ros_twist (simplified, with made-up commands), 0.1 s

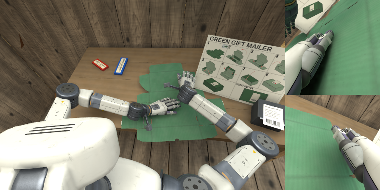R 640 -211 817, 32 16 -93, 92 -27 27, 30, tips 56 104 75, 27 143 97, 5 153 102, -17 144 97, -35 123 84. L 482 -133 753, 20 -28 -94, -50 80 -34, 31, tips 56 -104 74, 27 -144 96, 5 -155 100, -17 -145 97, -40 -122 85. Base. Camera 44 -145 1533, 58 17 -80, 15 -98 -10

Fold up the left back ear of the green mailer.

right_twist: {linear: {x: 0.000, y: 0.000, z: 0.000}, angular: {x: 0.00, y: 0.00, z: 0.00}}
right_gripper: {position: 0.030}
right_thumb: {thumb_x: 0.000, thumb_y: 0.000, thumb_z: 0.000}
right_index: {index_x: 0.000, index_y: 0.000, index_z: 0.000}
right_middle: {middle_x: 0.000, middle_y: 0.000, middle_z: 0.000}
right_ring: {ring_x: 0.000, ring_y: 0.000, ring_z: 0.000}
right_little: {little_x: -0.016, little_y: -0.002, little_z: 0.006}
left_twist: {linear: {x: 0.000, y: 0.000, z: 0.000}, angular: {x: 0.00, y: 0.00, z: 0.00}}
left_gripper: {position: 0.016}
left_thumb: {thumb_x: 0.000, thumb_y: 0.000, thumb_z: 0.000}
left_index: {index_x: 0.000, index_y: 0.000, index_z: 0.000}
left_middle: {middle_x: 0.000, middle_y: 0.000, middle_z: 0.000}
left_ring: {ring_x: 0.000, ring_y: 0.000, ring_z: 0.000}
left_little: {little_x: 0.000, little_y: 0.000, little_z: 0.000}
cmd_vel: {linear: {x: 0.000, y: 0.000}, angular: {z: 0.00}}
